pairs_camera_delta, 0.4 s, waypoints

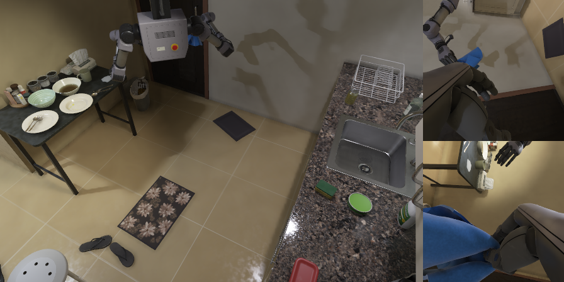R -165 -980 2282, -27 -15 95, -96 14 -25, 0, tips 19 42 123, 21 58 128, 5 51 128, -11 47 121, -28 48 110. L -614 -798 2205, 0 -10 99, -100 0 0, 60, tips 15 -9 124, 24 -84 125, 5 -84 125, -14 -85 122, -36 -85 110. Base. Camera 1392, 0 -69 -73

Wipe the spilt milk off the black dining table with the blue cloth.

R: position x=+2 y=+1 z=-1 rotation rx=+0.0 ry=-0.1 rz=-0.1 thumb thumb_x=+1 thumb_y=+30 thumb_z=-17 index index_x=-2 index_y=-28 index_z=-12 middle middle_x=+0 middle_y=-15 middle_z=-9 ring ring_x=+0 ring_y=+0 ring_z=+0 little little_x=+0 little_y=+0 little_z=+0 | L: position x=+2 y=+2 z=+1 rotation rx=-0.1 ry=+0.0 rz=+0.0 grip=+1 thumb thumb_x=+0 thumb_y=+0 thumb_z=+0 index index_x=+0 index_y=+0 index_z=+0 middle middle_x=+0 middle_y=+0 middle_z=+0 ring ring_x=+0 ring_y=+0 ring_z=+0 little little_x=+0 little_y=+1 little_z=+0 | base forward=+50 left=+102 turn_left=+11.9
